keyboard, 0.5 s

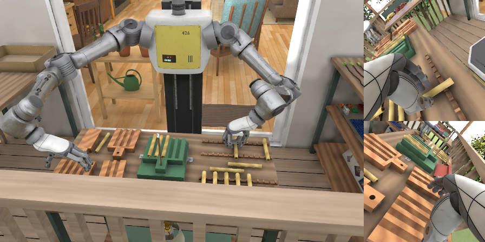R -423 695 728, 4 100 0, 99 -4 -11, 104, tips 7 -26 125, 25 129 124, 7 129 125, -11 130 121. L 197 722 860, 0 100 0, 99 0 -11, 19, tips 16 -33 134, 25 -68 135, 7 -69 136, -11 -43 71. Base. Camera 1574, -1 57 82, 100 3 0

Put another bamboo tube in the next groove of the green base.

L> f7 x19 thumb 0 -1 -1 index 0 2 -1 middle 0 2 -1
